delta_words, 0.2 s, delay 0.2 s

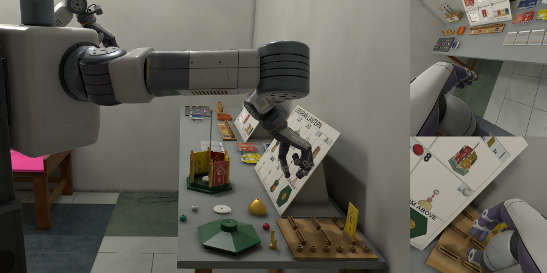R 263 380 1023, 2 99 -10, 100 -1 6, 17, tips 15 31 125, 24 63 125, 6 63 125, -10 40 66, -21 39 59. L -372 124 1497, 0 100 0, -63 0 -77, 96, tips 15 12 123, 21 -106 124, 4 -106 125, -13 -107 122, -28 -104 102. Base. Camera 528, 1 27 96, 100 -4 0

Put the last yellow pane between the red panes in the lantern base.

R right 84 down 11 near 55 close 1t500501500i500500500m500500500l500500500 L right 0 tipaway 0 B500500500
